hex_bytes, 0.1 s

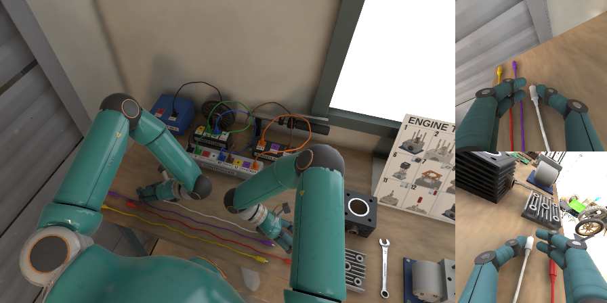R 198 855 324, 80 49 -34, -11 -43 -89, 14, tips 0 -16 145, 12 15 146, -12 16 146. L -286 854 507, -82 50 27, 50 42 76, 15, tips 0 16 145, 12 -15 146, -12 -16 147. Base. Camera 1685, -2 79 61, 100 2 0

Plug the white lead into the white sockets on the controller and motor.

7D37DF81F800800800DF38008008008008008008008008007D181C820800800800DF1800800800800800800800800800800800800
